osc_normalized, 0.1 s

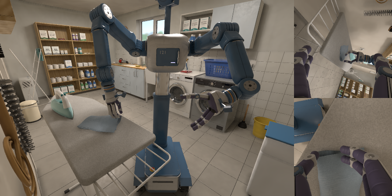R 490 -304 948, 3 19 -98, 99 -13 1, 46, tips 0 -61 146, 12 2 143, -12 2 143. L 651 36 1052, 5 -91 -40, 1 -40 92, 126, tips 0 76 146, 12 -74 147, -12 -74 147. Camera 1152 -136 1296, -94 -1 -34, -1 100 0

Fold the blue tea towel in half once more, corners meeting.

[0.000, 0.000, 0.000, 0.000, 0.009, 0.002, 0.27, 0.000, 0.000, 0.000, 0.000, 0.000, 0.000, 0.000, 0.000, 0.000, 0.000, 0.000, 0.000, 0.000, 0.000, 0.000, -1.00, 0.000, 0.000, 0.000, 0.000, 0.000, 0.000, 0.000, 0.000, 0.000]
